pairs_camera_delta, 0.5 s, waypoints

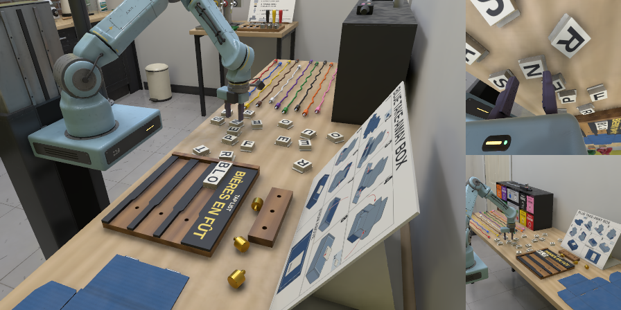R 22 -127 1099, 4 87 50, 78 29 -55, 42. Base. Camera 473, -4 -87 -49

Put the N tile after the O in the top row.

position x=+6 y=+15 z=+9 rotation rx=+0.0 ry=-0.1 rz=+0.0
